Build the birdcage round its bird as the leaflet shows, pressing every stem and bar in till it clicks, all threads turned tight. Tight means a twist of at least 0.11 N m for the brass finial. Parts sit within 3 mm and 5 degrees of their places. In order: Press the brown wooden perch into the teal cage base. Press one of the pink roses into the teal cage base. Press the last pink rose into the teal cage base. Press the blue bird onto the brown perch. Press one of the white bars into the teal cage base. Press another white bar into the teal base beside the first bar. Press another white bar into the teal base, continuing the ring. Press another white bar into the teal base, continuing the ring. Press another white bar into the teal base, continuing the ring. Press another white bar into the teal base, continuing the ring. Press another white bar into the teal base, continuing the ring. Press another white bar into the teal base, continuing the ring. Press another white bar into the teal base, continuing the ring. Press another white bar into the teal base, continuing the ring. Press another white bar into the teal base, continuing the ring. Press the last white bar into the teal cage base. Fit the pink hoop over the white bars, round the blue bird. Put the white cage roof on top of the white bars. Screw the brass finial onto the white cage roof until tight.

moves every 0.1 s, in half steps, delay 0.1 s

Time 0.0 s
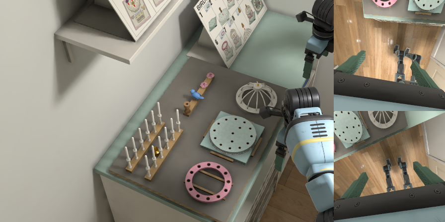C550 R596767518500600500562500578110e657727563 L565772440500600500562500579110e577729364

hold
B504501502
B513505506
B526510511
B539515516
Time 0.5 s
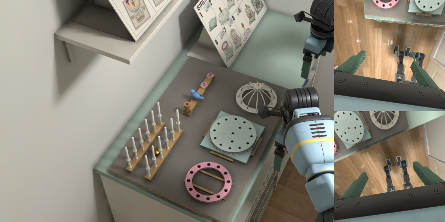C550 R593766518499600500561501579110e654727563 L563771439499600500561500579110e575729364

B549518521
B555521524
B558522525
B557522524
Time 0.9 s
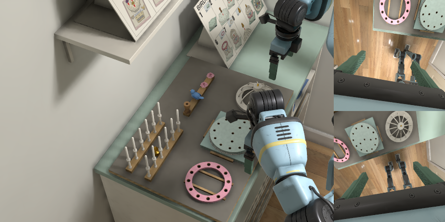C550 R566767519500600500556500583110e627727567 L541772438499600500556500583110e561729364

B553521523
B547518520
B537514516
B525509511
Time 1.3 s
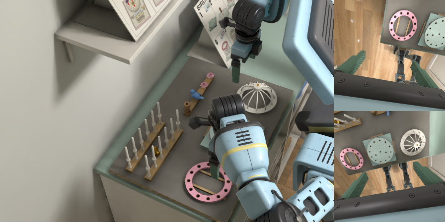C550 R538767517500600500550500586110e596727570 L519772436500600500550500586110e543729363

B512505506
hold
hold
hold
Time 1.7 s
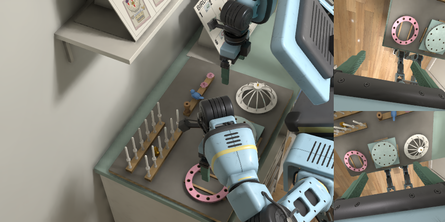C550 R533767516500600500549500587110e586727570 L515772434500600500549500587110e538729362

hold
hold
hold
hold
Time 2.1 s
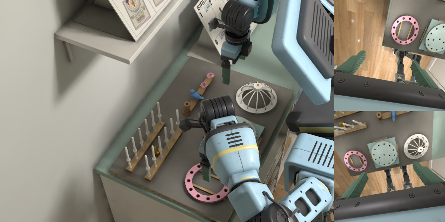C550 R533767517500600500549500587110e586727570 L515772435500600500549500587110e538729362

hold
hold
L497500497502498499500
L496500493502496499500
L492500490504494499500e507506489
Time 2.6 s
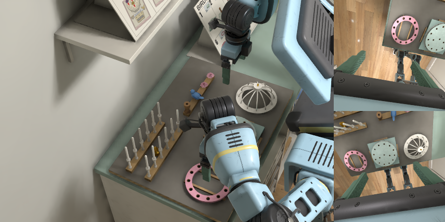C550 R533767517500600500549500587110e586727570 L515772434500600501548500587110e538730361

L490500489504492501500e510508486
L489498485506492500500e510512486
L488500483506490498500e511516482
L485502480508490498500e510520480
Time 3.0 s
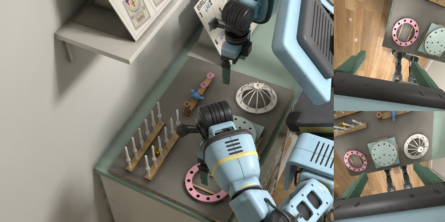C550 R533767517500600500549500587110e586728570 L513772432500600504544497590110e540732359

L484504478508488499500e512524477
L484504478510486499500e512526477
L482506478511486496500e510530478
L480508477511488496500e510532478
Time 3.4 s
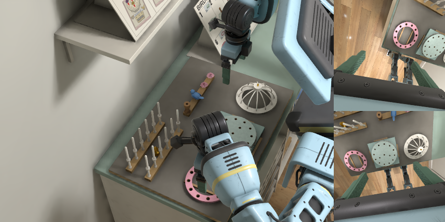C550 R533766516500600500549500587110e586727570 L510773427501599511535490593110e542737354

L480510477511488496500e508536479
L481514479513488494500e506538481
L481518481515488493500e503542484
L481520485515488493500e499548485
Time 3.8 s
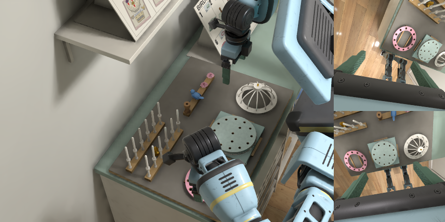C550 R533767516500600500549500587110e586727570 L505775422503598520526480594110e544745349

L480522490515490493500e494548489
L479524494514492491500e491548492
L481526500512494492500e487546498
L481530506512494492500e484550501
